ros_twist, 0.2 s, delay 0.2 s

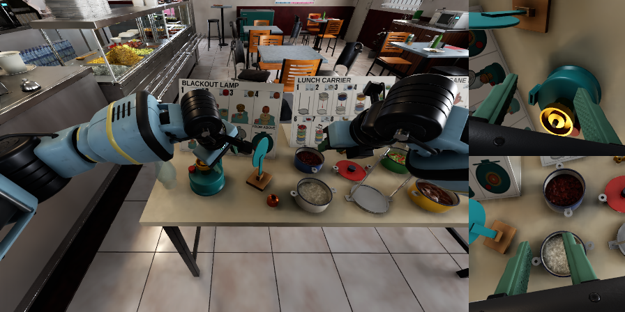R 511 -248 1075, 57 0 -82, 1 -100 1, 37. L 538 25 1005, 35 -18 -92, -68 63 -38, 66. Base. Head 0 43. Camera 172 0 1367, 73 0 -69, 0 -100 0

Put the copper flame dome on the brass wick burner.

right_twist: {linear: {x: 0.000, y: 0.000, z: 0.000}, angular: {x: 0.00, y: 0.00, z: 0.00}}
right_gripper: {position: 0.037}
left_twist: {linear: {x: -0.069, y: -0.103, z: -0.063}, angular: {x: -0.87, y: 0.31, z: 1.41}}
left_gripper: {position: 0.063}
cmd_vel: {linear: {x: 0.000, y: 0.000}, angular: {z: 0.00}}
head: {pan: 0.00, tilt: 0.00}
